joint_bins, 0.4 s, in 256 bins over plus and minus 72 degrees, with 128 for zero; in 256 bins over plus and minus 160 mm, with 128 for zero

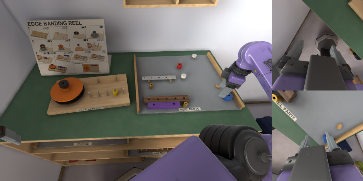R joints 119 131 79 117 -47 -140 6, 225 -590 894, 0 1 -100, 55 -84 -1, 55. L joints 165 -12 -11 120 35 -58 -6, 428 276 950, 0 0 -100, 0 -100 0, 94. Torso joints 673. Base. Head -31 52. Camera 114 -39 1381, 52 -32 -79, -52 -85 0

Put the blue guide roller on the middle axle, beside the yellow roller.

133 130 125 115 117 132 107 149 128 128 128 128 128 128 128 255 128 128 128 128 128 128
